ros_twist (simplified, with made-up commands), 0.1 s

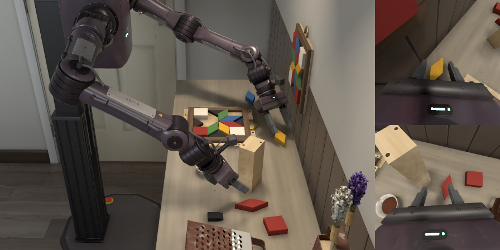R 515 -469 78, 61 28 -74, 41 -91 0, 55. L 680 -132 53, 39 -59 -71, -84 -55 0, 55. Base. Camera 433 -1502 939, -5 84 -54, 100 5 -2

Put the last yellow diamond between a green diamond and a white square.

right_twist: {linear: {x: 0.039, y: -0.005, z: -0.009}, angular: {x: 0.02, y: -0.01, z: 0.08}}
right_gripper: {position: 0.055}
left_twist: {linear: {x: 0.000, y: 0.000, z: 0.000}, angular: {x: 0.00, y: 0.00, z: 0.00}}
left_gripper: {position: 0.055}
cmd_vel: {linear: {x: 0.000, y: 0.000}, angular: {z: 0.00}}
